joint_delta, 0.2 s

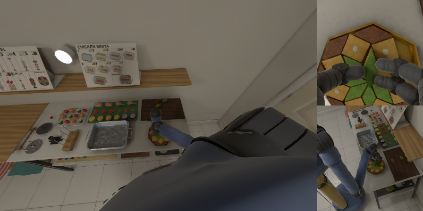R joints -3 24 -30 119 54 -114 32, 499 -224 56, -1 0 -100, 63 -78 -1, 15, tips 0 -20 159, 15 18 160, -15 18 160. Torso joints 930. Base. Head -29 52. Camera 120 -42 949, 54 -30 -79, -48 -88 0

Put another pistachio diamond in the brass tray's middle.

R494490506487504516486485t500504498i500497499m500497499 B500500500 E501500
